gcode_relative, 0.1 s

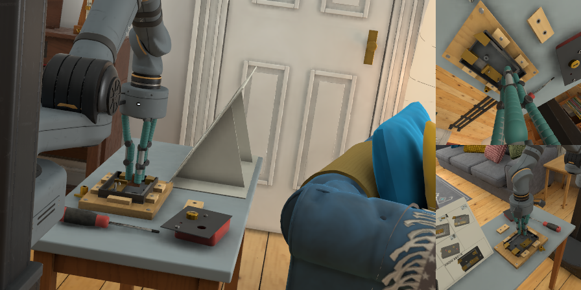R 596 -104 66, -1 0 -100, -1 -100 0, 15. Camera -883 -416 529, 97 9 -24, 13 -98 12

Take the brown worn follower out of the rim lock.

G91 G1 X-3.1 Y-0.6 Z7.2 A0.0 B0.0 C0.0 S0.0
